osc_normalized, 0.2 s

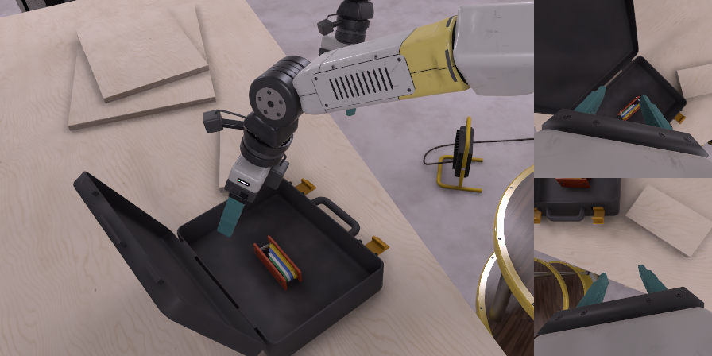R 671 63 123, -1 37 -93, 100 3 0, 66. L 570 485 207, 36 16 -92, 34 -94 -4, 75. Camera 74 885 843, 53 -51 -67, -76 -65 -10

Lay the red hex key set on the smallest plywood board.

[0.000, 0.000, 0.000, 0.000, 0.000, 0.000, -0.20, -0.046, -0.165, -0.159, -0.008, 0.011, -0.226, -0.27]
